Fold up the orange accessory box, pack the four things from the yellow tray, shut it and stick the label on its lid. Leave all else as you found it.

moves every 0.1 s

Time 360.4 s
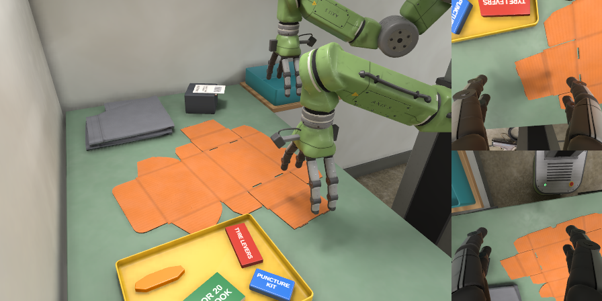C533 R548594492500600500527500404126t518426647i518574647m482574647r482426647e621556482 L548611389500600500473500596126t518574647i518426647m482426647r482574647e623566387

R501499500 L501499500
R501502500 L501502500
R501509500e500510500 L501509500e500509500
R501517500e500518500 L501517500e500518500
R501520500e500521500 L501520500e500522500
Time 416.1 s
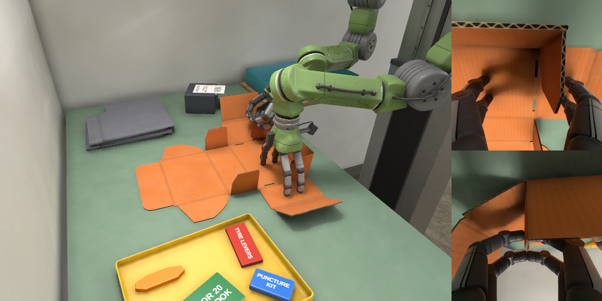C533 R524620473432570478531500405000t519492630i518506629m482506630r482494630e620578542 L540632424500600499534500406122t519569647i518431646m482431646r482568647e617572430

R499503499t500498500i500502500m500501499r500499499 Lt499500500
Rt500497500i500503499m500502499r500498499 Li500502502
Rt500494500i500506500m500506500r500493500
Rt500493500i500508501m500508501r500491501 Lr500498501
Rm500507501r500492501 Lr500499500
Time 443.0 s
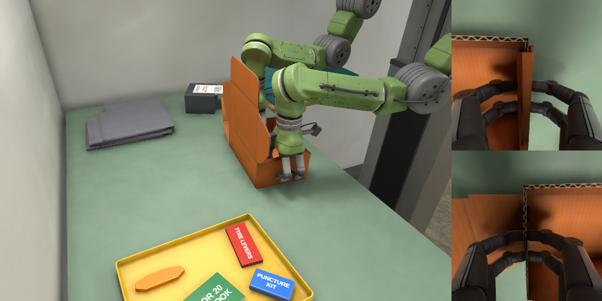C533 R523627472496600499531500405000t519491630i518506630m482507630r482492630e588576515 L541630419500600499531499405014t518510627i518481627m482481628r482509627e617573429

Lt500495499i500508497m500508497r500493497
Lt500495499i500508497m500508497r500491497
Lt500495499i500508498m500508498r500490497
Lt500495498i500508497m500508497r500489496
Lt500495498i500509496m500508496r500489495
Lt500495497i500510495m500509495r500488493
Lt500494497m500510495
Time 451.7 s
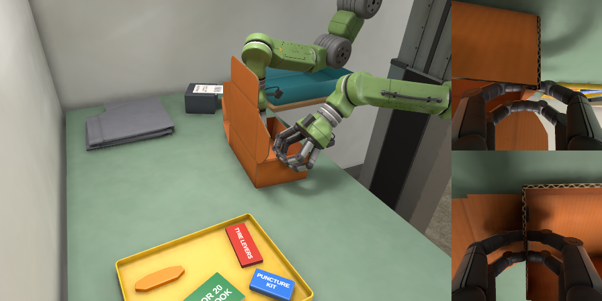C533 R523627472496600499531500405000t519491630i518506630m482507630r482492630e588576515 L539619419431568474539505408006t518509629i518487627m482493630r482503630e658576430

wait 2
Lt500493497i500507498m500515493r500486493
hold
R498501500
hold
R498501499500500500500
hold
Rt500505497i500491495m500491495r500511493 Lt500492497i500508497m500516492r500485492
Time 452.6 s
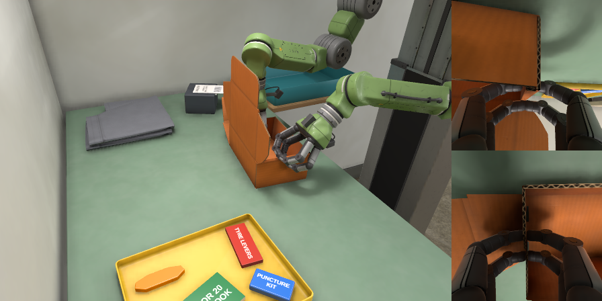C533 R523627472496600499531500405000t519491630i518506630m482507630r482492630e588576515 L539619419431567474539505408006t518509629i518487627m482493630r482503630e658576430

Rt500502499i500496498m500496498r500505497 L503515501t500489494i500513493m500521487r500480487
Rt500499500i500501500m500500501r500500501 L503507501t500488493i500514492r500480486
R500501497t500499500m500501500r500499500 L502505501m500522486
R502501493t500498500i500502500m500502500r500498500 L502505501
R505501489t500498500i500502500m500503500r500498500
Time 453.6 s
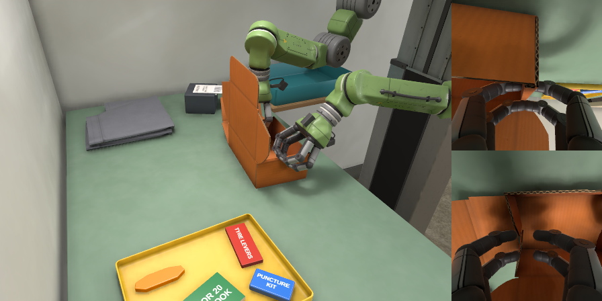C533 R525615467496600499531500405029t519475631i518520630m482520631r482477630e586573512 L539619419432569474539504408005t518508629i518487628m482493630r482503630e658576430

R501452514i500515504m500515504r500487504e498475501 L502505500e500501500
R503462530501500498500t500496503
R505477545501500497500i500504502
R505489553501500497500
R505497553
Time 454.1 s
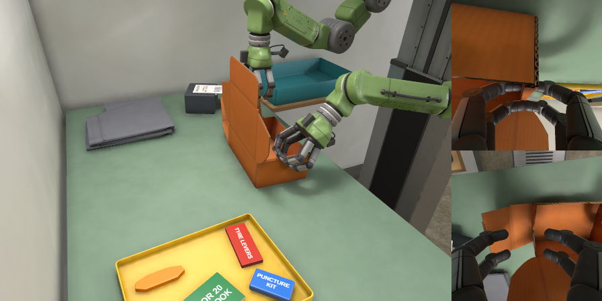C533 R526598483498600499531499405054t519465635i518535635m482535635r482465634e590564518 L539619419432569474539504408005t518508629i518487628m482493630r482503630e658576430

R505498547501501498500
R504499531
R502500514
Re505478502
Re504478501
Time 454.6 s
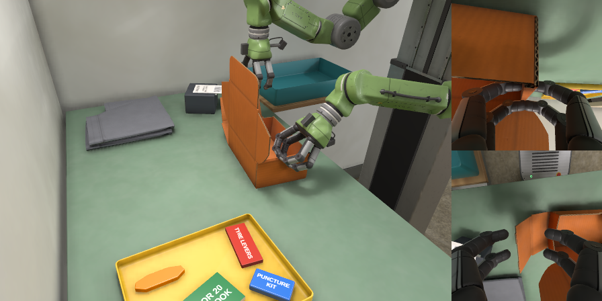C533 R528598496500600499530499405054t519465635i518535635m482535635r482465634e595562522 L539619419432569474539504408005t518508629i518487628m482493630r482503630e658576430

Re504479501
Re504479501
Re505479501
R500499501
hold
hold
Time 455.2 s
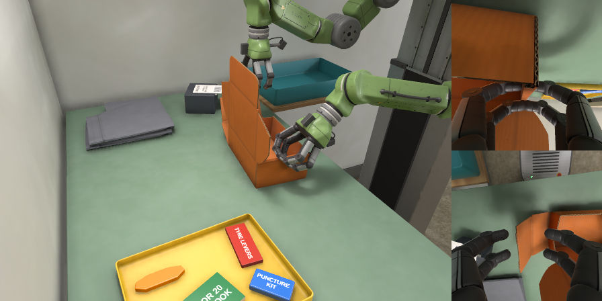C533 R528598496500600500530500405054t519465635i518535635m482535635r482465634e595562522 L539619419432569474539504408005t518508629i518487628m482493630r482503630e658576430

R489502515496500498500
R476504529491499497500e485493503 Le500501500
R467506538488499496500e477487506 Le500502500
R465507539487499496500e470488509
R467515535485500496500e467495512
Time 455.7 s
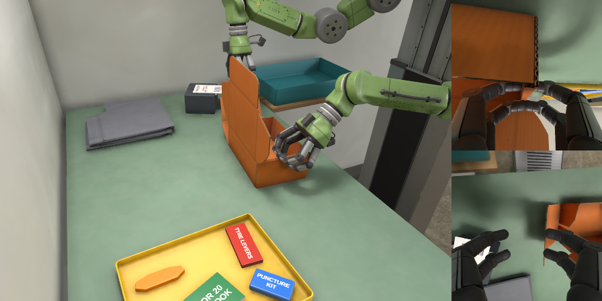C533 R514601512507598482531480407054t519465635i518535635m482535635r482465634e586558524 L539619419432569474539504408005t518508629i518487628m482493630r482503630e658577430

R472524527484500496500e469504514 Le500500500
R486536509485500496500
R498542491486500496500
R507540477488500497500 L502505500
R511530469490501498500
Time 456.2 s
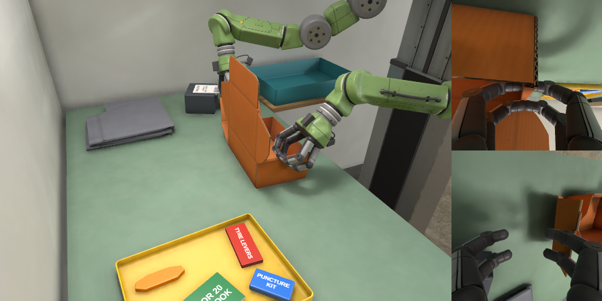C533 R510618509515590458529456415054t519465635i518535635m482535635r482467634e577564528 L539619419432569474539504408005t518508629i518487628m482493630r482503630e658576430

R514517464492501498500r500497501
R514501463495501498500t500502497i500498497m500498497r500500498
R511489467497500499500t500503498i500496499m500496499r500504499
R510485472t500506498i500492499m500492499r500509498
R509483475t500508498i500488498m500488498r500513497
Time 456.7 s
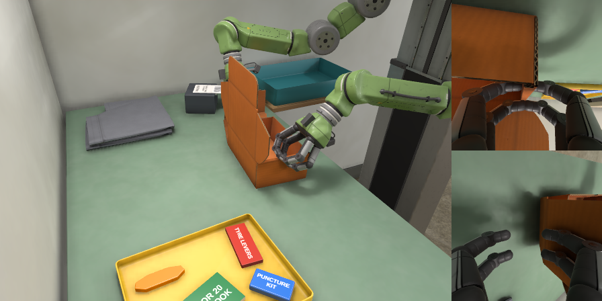C533 R516616493516587453527450418043t519470632i518529633m482529633r482471632e582567525 L539619419432569474539504408005t518508629i518487628m482493630r482503630e658576430

R509484474500500500500t500507497i500489496m500489496r500512496
R510488469502500501500t500498499i500504498m500504498r500496499
R512494463503500501500t499500500i500503499m500503499r500497500
R513500461504500501500t500498500i500506500m500506500r500495500
R512504466504500501500m500503500r500498500
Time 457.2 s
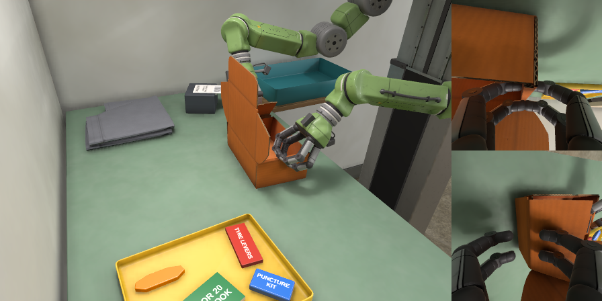C533 R522613476515589458528455415038t518473631i518527630m482527630r482473630e586568521 L539619419432569474539504408005t518508629i518487628m482493630r482503630e658576430

R507504479502500501500i500502500
hold
Rm500502501
Ri500501501m500502501
R501500500
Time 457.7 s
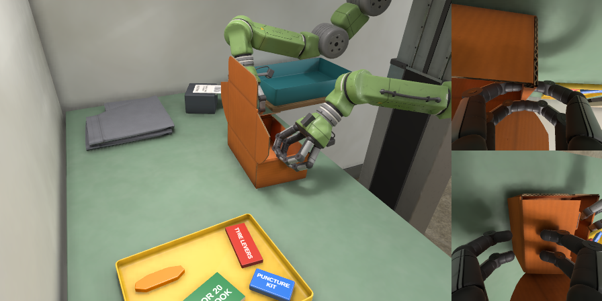C533 R523614472514590458528456415040t519472630i518528630m482528630r482472630e587569520 L539619419432569474539504408005t518508629i518487628m482493630r482503630e658576430

R501502499t500501500i500499500m500500501r500501500
R502506496t500505499i500494498m500494498r500506498
R502508495t500509497i500487495m500487495r500513495
R502508496t500514494i500479490m500479490r500521490
R501507498503500501500t500516493i500477489m500477489r500523488
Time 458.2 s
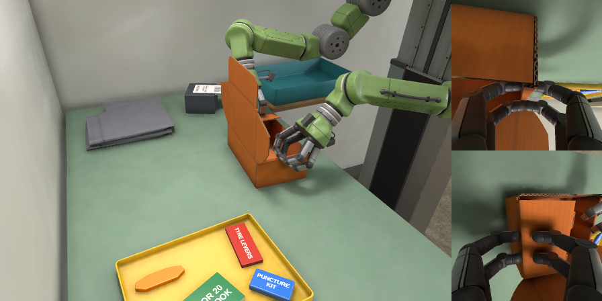C533 R524616471514590459528456415011t519484626i518512623m482512623r482486624e587570520 L539619419432569474539504408005t518508629i518487628m482493630r482503630e658576430

R501506499506500502500t500510496i500487495m500486495r500513494
R502506497509500503500t500490505i500516510m500515510r500487508
R502506495510500503500t500485508i500523512m500523513r500483510
R503511496512500503500t500486507i500527513m500526513r500482510
R502516498515500504500t500497502i500522509m500522509r500493503 Lt500489493i500515490
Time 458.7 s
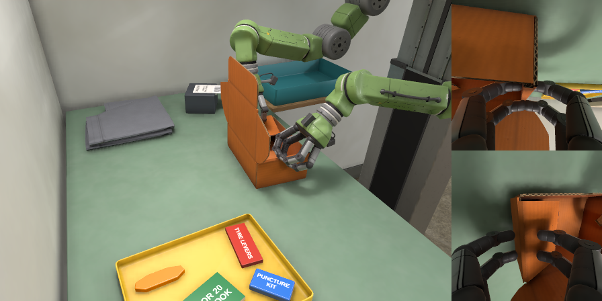C533 R524619470509596474530473409036t519475631i518527632m482527632r482476631e587569518 L539619419432569474539504408005t518508629i518487628m482493630r482503630e658576430

R500518500515500505500i500514505m500513505r500499500
R500519501514500505500i500506502r500502499
R500518501513500504500t500495499i500504500m500504500r500503499
R500516501512500504500t500500499i500500499m500499500
R499512502509500503500t500504500i500499500r500505500
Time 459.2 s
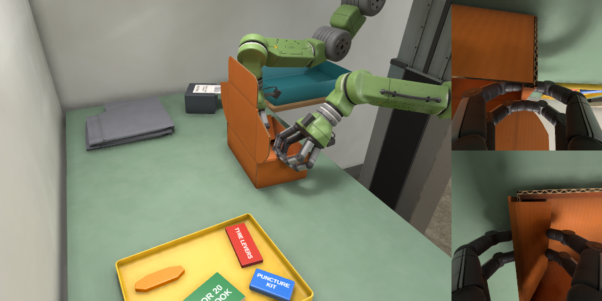C533 R524627471502600496531495405047t519474630i518537634m482537634r482478631e587570515 L539619419432569474539504408005t518508629i518487628m482493630r482503630e658576430

R499507503505500502500t500503500i500498500r500504500
R499502503t500501500
R500501502t500501500
Rt500501500
hold
Rr500505500
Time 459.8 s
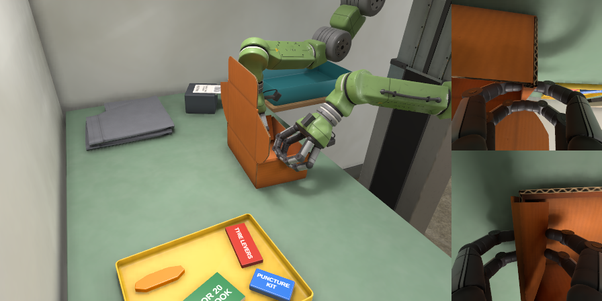C533 R523629472500600500531500405042t519478630i518536634m482536634r482482631e587570514 L539619419432569474539504408005t518508629i518487628m482493630r482503630e658576430

hold
Rt500498500r500505500
Rt500495500r500505500
Rt500498499i500494499m500494499r500503498
Rt500506497i500484495m500484495r500511493
